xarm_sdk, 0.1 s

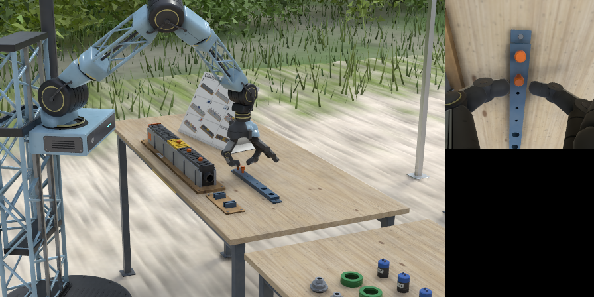R 676 187 49, 1 1 -100, 85 52 1, 27, tips 0 -26 158, 30 124 157, 0 24 160, -30 124 157. Base. Camera 990 -2409 925, -14 94 -30, 99 15 0
arm.set_servo_cartesian([676.0, 187.3, 49.2, 179.3, -0.2, 121.3])
arm.set_gripper_position(150)
arm.move_thumb(0.0, -26.3, 157.6)
arm.move_index(30.3, 124.2, 157.3)
arm.move_middle(0.0, 23.9, 159.7)
arm.move_ring(-30.3, 124.2, 157.0)
base.move(0.0, 0.0, 0.0)

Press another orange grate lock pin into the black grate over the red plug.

arm.set_servo_cartesian([676.1, 187.3, 41.0, 179.5, 0.3, 121.3])
arm.set_gripper_position(103)
arm.move_thumb(0.0, -22.8, 157.6)
arm.move_index(30.3, 124.1, 157.3)
arm.move_middle(0.0, 18.9, 159.7)
arm.move_ring(-30.3, 124.5, 156.7)
